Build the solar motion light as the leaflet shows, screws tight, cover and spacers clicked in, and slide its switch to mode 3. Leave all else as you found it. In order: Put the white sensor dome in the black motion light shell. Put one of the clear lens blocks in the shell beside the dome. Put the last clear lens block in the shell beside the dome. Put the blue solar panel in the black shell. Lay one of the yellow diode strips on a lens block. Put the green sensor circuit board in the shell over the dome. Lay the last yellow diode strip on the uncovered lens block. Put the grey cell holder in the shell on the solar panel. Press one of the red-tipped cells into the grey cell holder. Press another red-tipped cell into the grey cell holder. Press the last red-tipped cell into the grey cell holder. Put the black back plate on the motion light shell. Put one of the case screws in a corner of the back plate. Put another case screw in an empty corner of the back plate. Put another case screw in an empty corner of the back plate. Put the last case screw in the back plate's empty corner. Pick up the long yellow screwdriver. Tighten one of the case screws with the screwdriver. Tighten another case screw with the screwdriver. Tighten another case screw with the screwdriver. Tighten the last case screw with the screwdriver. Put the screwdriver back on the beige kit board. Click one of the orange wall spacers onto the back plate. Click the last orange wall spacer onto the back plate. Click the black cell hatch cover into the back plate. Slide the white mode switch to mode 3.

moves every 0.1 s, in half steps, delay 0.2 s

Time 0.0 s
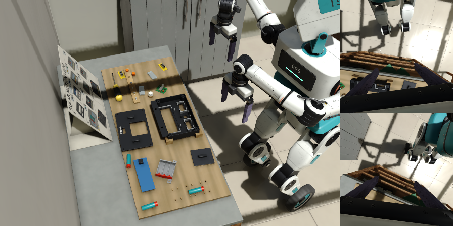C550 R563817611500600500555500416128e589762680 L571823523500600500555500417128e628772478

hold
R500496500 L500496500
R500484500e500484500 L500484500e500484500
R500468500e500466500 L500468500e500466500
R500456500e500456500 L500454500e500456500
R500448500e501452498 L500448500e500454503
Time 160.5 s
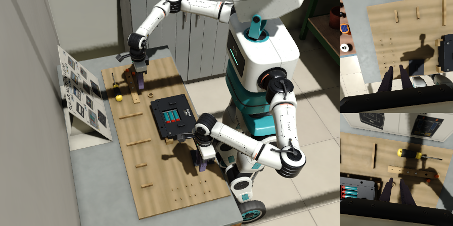C550 R465840578501600500472500596025e506767641 L532832458500600500473500596023e599771424

R484528513
R496514502 L500500500
hold
hold
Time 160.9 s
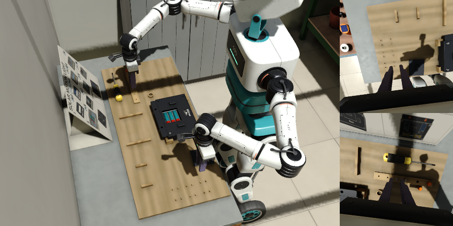C550 R457848586500600500472500596025e506771642 L532832458500600500473500596023e599771424

R500500500
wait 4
R500502500
R500508500
R500514500
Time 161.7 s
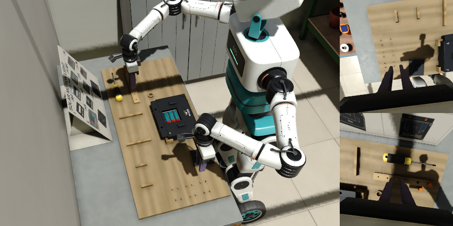C550 R457849586500600500472500596025e506771642 L532832458500600500473500596023e599771424

R500518500
R500518500
R500512500498500499500
R500506500
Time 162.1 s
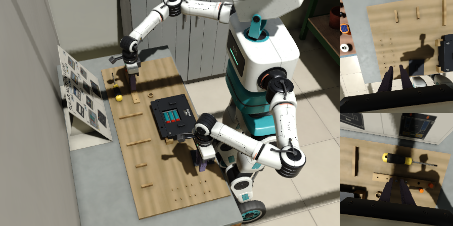C550 R457852586500600500472500596025e506772642 L532832458500600500473500596023e599771424

R500502500500500500500
hold
R500500500500500500482
hold
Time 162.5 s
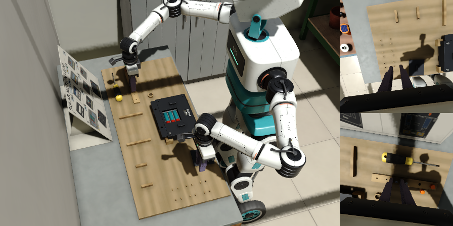C550 R457854586500600500472500596025e506773642 L532832458500600500473500596023e599771424

hold
hold
hold
hold
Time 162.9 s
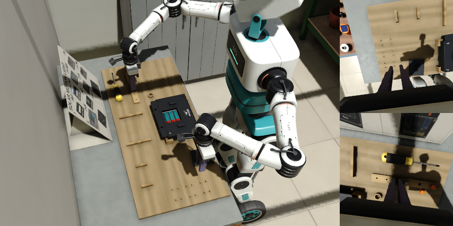C550 R457854586500600500472500596008e506773642 L532832458500600500473500596023e599771424

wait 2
R500490500
R502476501
R507452498
R518434494
R541444485
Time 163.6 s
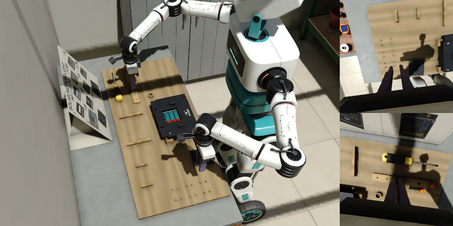C550 R457851586500600500472500596008e506772642 L532832458500600500473500596023e599771424

R566466477
R585486472
R596496468
R602498465
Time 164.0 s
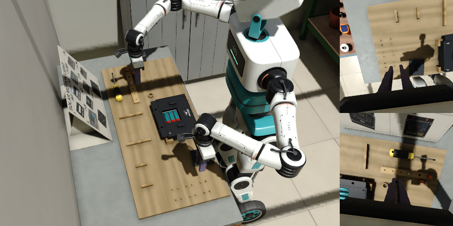C550 R466840583500600500472500596008e507767646 L532832458500600500473500596023e599771424

R602498465e500490497
R602498465e498486490
R602500465
R600502466
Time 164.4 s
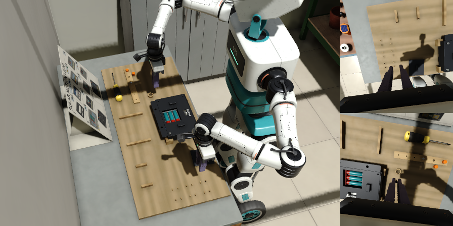C550 R488839576499600500472500596008e508765648 L532832458500600500473500596023e599771424

R594504468
R573508474
R551510482
R528508492
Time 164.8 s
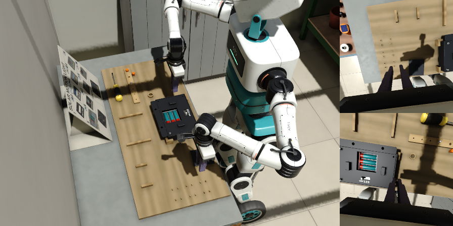C550 R510839568499600500472500596008e506764643 L532832458500600500473500596023e599771424

R510504498
R501502498
hold
hold
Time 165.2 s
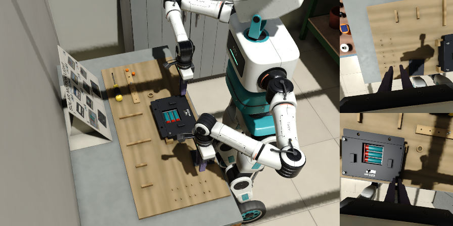C550 R517841566500600500472500596008e505765640 L532832458500600500473500596023e599771424

hold
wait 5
R500502500
hold
R500504500503500500500
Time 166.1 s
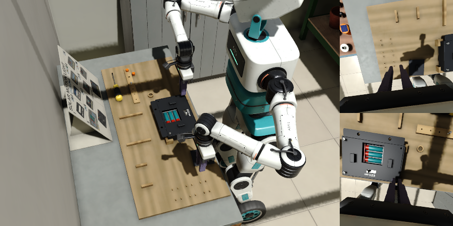C550 R517841566500600500472500596008e505765640 L532832458500600500473500596023e599771424

R500508500
R500510500
R500510500
R500510500
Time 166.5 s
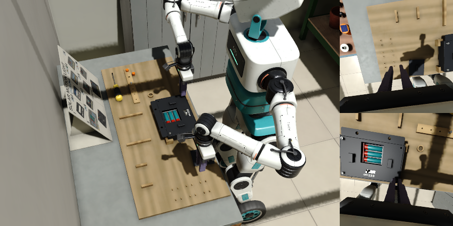C550 R517842566500600501472499596008e505765639 L532832458500600500473500596023e599771424

R500510500
R500508500
R500508500
R500508500
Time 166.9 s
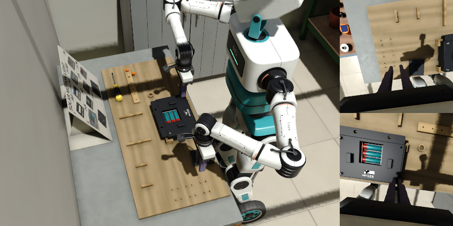C550 R517845566500600501472499596008e505766639 L532832458500600500473500596023e599771424

hold
hold
hold
hold
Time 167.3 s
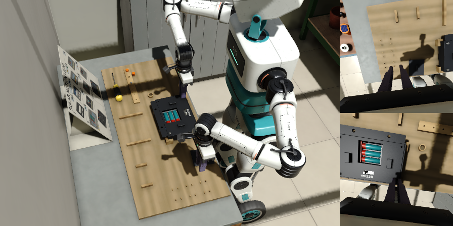C550 R517846566500600501472499596008e505767639 L532832458500600500473500596023e599771424

R500498500500500500508
hold
hold
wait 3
R499498502
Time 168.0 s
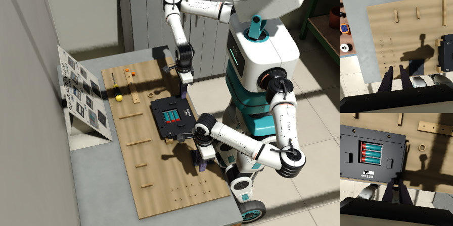C550 R517846566500600501472499596016e505767639 L532832458500600500473500596023e599771424

R496492502
R484482507
R463470516
R442468527
R421476536
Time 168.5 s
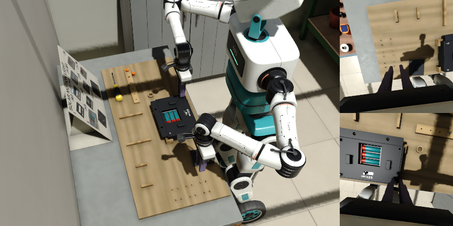C550 R515843567500600501472499596016e505766640 L532832458500600500473500596023e599771424

R410486543
R405494543499500502500
R405500543499500502509e511498527
R406502545
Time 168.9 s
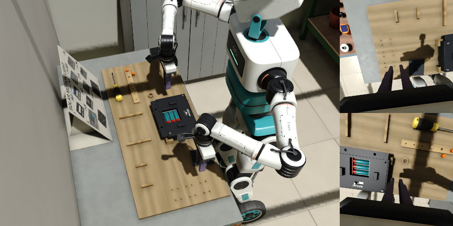C550 R497838575501600501472500596016e508764648 L532832458500600500473500596023e599771424

R405500543
R405502543
R408512543
R410526543
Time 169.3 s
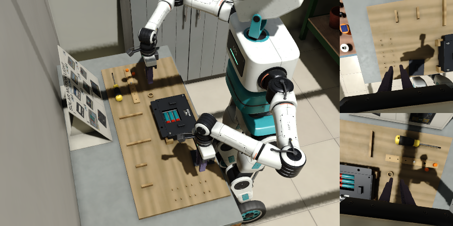C550 R475838585501600500472500596025e510765652 L532832458500600500473500596023e599771424

R424538536
R447544524
R470538511
R486524504
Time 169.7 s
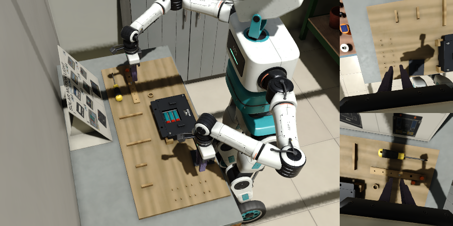C550 R457845594501600500472500596025e508768649 L532832458500600500473500596023e599771424

R496512499
hold
hold
hold
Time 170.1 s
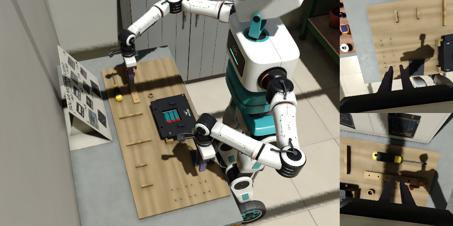C550 R455849595500600500472500596025e507771647 L532832458500600500473500596023e599771424

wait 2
R500500500
R500502500
R500508500
R500514500
R500516500
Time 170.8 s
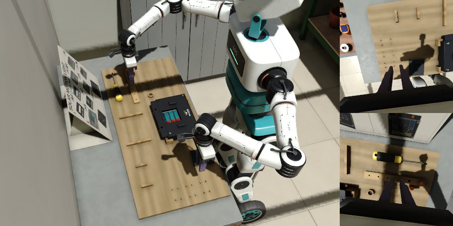C550 R455850595500600500472500596025e507771647 L532832458500600500473500596023e599771424

R500516500
R500512500
R500508500
hold
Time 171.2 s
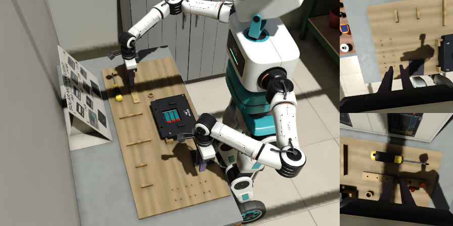C550 R455853595500600500472500596025e507773646 L532832458500600500473500596023e599771424

hold
R500500500497500500482
hold
R500500500500500500500
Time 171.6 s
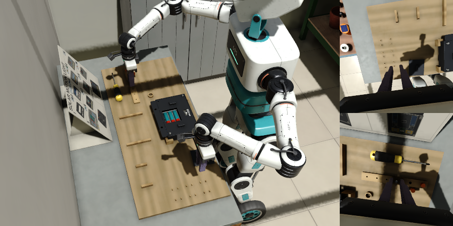C550 R455854595500600500472500596025e507773646 L532832458500600500473500596023e599771424

hold
hold
hold
hold
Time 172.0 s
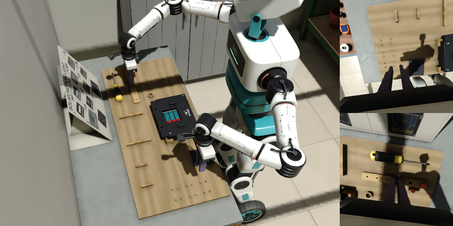C550 R455854595500600500472500596008e507774647 L532832458500600500473500596023e599771424

hold
R500490500
R501474498
R504452495
R512436489
R528446469
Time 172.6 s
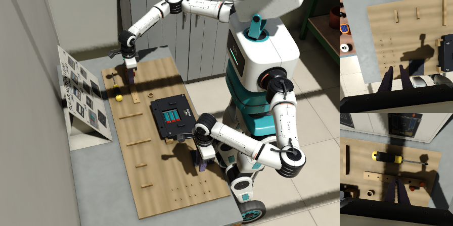C550 R455850594500600500472500596008e507772647 L532832458500600500473500596023e599771424

R546466450
R560484433e494484482
R568494424e492488475
R572500422e490492468
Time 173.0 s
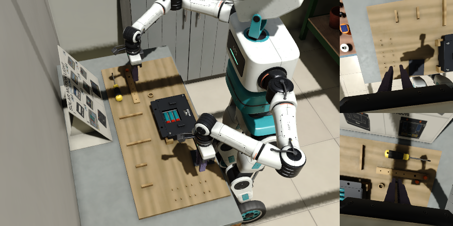C550 R462839586500600500472500596008e507767647 L532832458500600500473500596023e599771424

R572500422
R571502423
R564504428
R550508445
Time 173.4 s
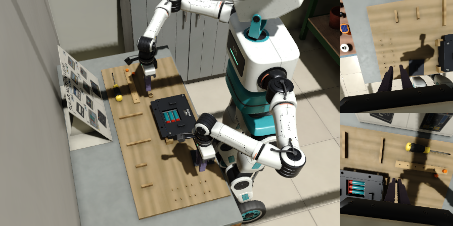C550 R478839569499600500472500596008e505765640 L532832458500600500473500596023e599771424

R535508464
R518506481
R505504494
hold
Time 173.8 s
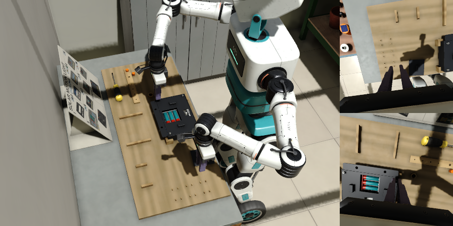C550 R488841558500600500472500596008e504765632 L532832458500600500473500596023e599771424

hold
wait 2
R500502500
hold
hold
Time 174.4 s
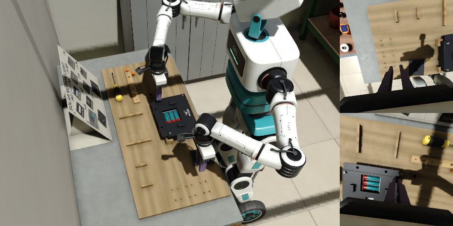C550 R489841558500600500472500596008e504766631 L532832458500600500473500596023e599771424

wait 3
R500502500
R500504500
R500508500
R500510500
R500510500
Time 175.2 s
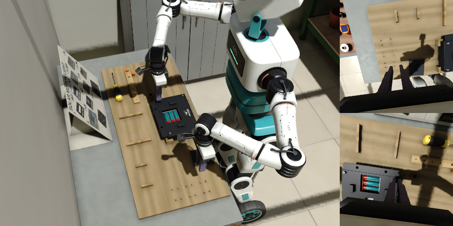C550 R489842558500600500472500596008e503766631 L532832458500600500473500596023e599771424

R500508500
R500508500
R500510500
R500510500
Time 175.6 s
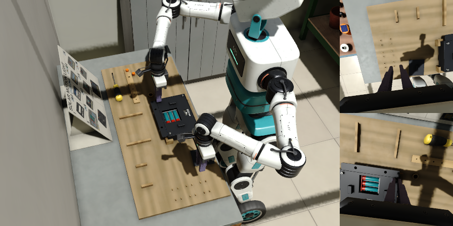C550 R489844558500600500472500596008e503767631 L532832458500600500473500596023e599771424

R500506500
hold
hold
R500500500501500498508
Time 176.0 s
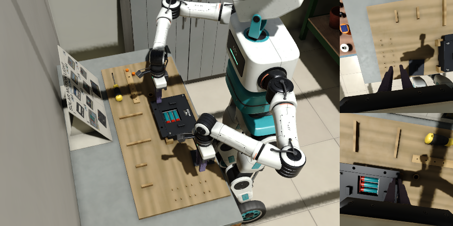C550 R489846558500600500472500596008e503768631 L532832458500600500473500596023e599771424

hold
hold
hold
hold
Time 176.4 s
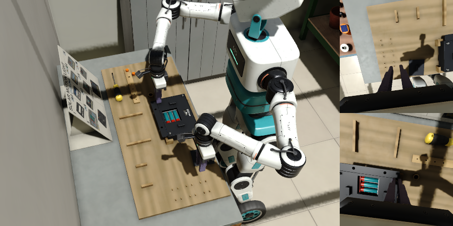C550 R489846558501600500472500596008e503768631 L532832458500600500473500596023e599771424

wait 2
R499494502502498501500
R492484506502492501500
R476468517499480502500
R456456528500466503500
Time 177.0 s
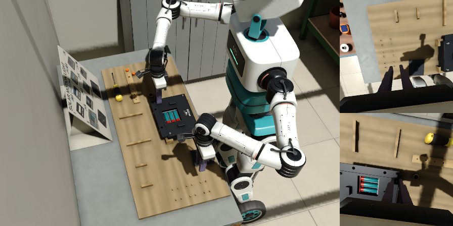C550 R489845558500600501472499596016e503768631 L532832458500600500473500596023e599771424

R439466543502450504500
R427482551502440504500
R421492555502436504500
R421496555502434504503
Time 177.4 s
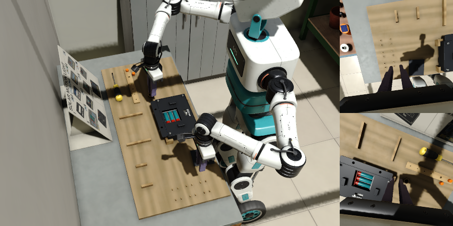C550 R480838564498600501448498586016e504765635 L532832458500600500473500596023e599771424

R421500555502434504500
R420500553501434506500
R420500553498434506500
R423502553498434506500
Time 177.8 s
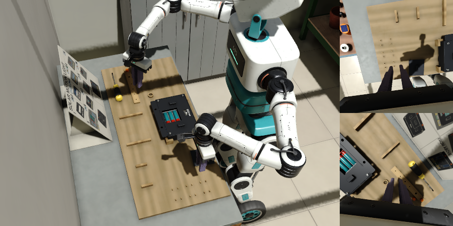C550 R462837576496600500414496551019e505766639 L532832458500600500473500596023e599771424

R424512551499434504500
R427524548499438504500
R440538539499450504500
R456546528499462504500
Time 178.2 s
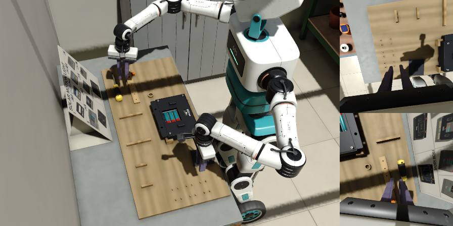C550 R445838588494600495400494503019e505768640 L532832458500600500473500596023e599771424

R476536514500478503500
R492522504500492503500
R498510499
hold
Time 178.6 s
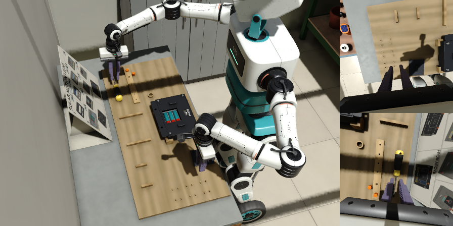C550 R435846594494600492404492475019e504773636 L532832458500600500473500596023e599771424

R500500500
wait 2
R500502500
R499504502
R499514502
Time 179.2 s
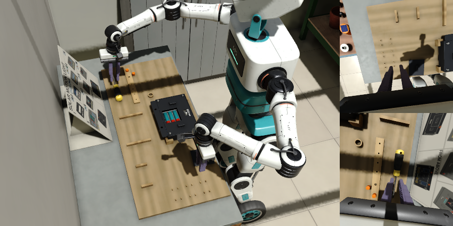C550 R434847594493599492404491474019e504774636 L532832458500600500473500596023e599771424

R498524499
R500532500
R500532500
R500522500
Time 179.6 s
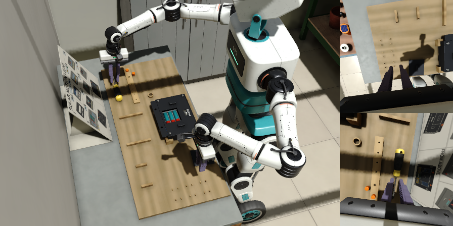C550 R434850594493599492404491474019e504775636 L532832458500600500473500596023e599771424

R501512498
hold
R500502500
R500500500500500500481
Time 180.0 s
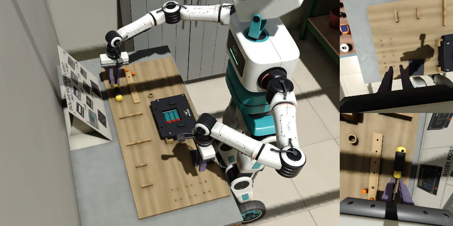C550 R434855594493599492404491474019e504778635 L532832458500600500473500596023e599771424

R500500500
hold
hold
hold
hold
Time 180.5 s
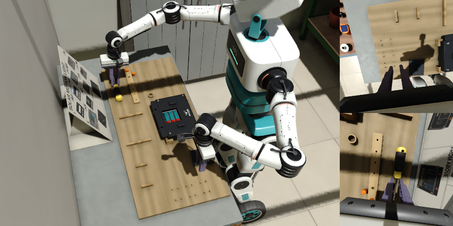C550 R434856594493599492404491474009e504778635 L532832458500600500473500596023e599771424

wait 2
R500490500 L500488500
R500478500 L499472502499502502500
R500452500 L495444512499508504500
R504430498498500499500 L490424525499516507500
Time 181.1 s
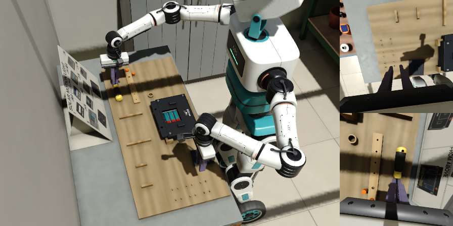C550 R434855594493599492404491474005e504778635 L532831458500600500473500596023e599771424

R517418488493498496500 L480428546498530512500
R537424476488498495500 L473446568498542519500
R561442460481498492500 L467460581499550523500
R582460448473498488500e520492558 L463468589502554523527e464488506
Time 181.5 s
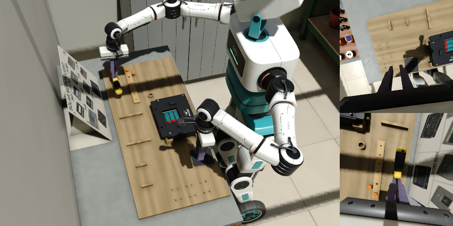C550 R436841593494599490404491473005e505771638 L529817464494600499486500599023e595768425

R590472442469498487500e523502560 L463472592507556524500e467488509
R594476440467498486500e525510554 L465472593508556525500e470492509
R598476438466498485500 L465470593511556525500e468496510
R596474437466498485500 L465470596513556521500e465498510
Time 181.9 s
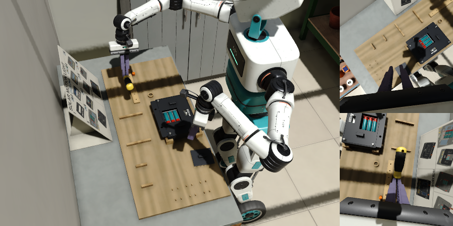C550 R452831583500596472404493474005e509769650 L522809483477597506526500596023e586765426

R595476438467498486500 L468470595515554520500
R595474438467498486500 L470470597518554520500
R595474438466498485500 L471470595520556517500
R594474440467498486500 L474468595521556515500
